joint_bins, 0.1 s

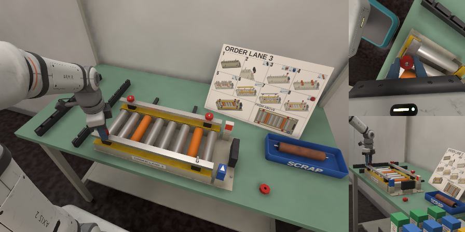R joints -25 -2 127 0 54 -103, 379 145 104, 0 0 -100, 79 61 0, 31. Torso joints 387. Base. Camera 68 -235 616, 66 25 -71, 36 -93 1

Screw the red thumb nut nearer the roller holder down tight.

128 128 128 128 128 128 0 128 128 128 128
